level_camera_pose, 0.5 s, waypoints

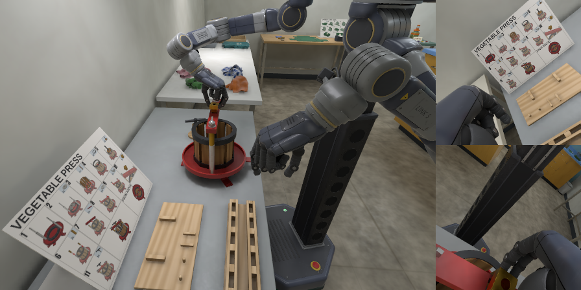R -7 363 835, 2 100 0, 99 -2 -14, 25, tips 16 26 124, 23 66 125, 5 66 125, -10 43 56, -22 42 51. L 116 303 366, 0 100 1, 100 0 -7, 30, tips 15 -16 124, 15 -78 125, 6 -44 74, -10 -40 66, -21 -39 59. Base. Camera 666, 1 55 83, 100 -1 0
R498591459502600500599498486025t500500500i500500500m500500500r500500500l500500500 L529576342500600501600500493030t500500500i500500500m500500500r500500500l500500500 B500500500

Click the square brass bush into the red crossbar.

R498595459502600500599498486010t503540482i498479492m501481491l501499500 Ll500499501
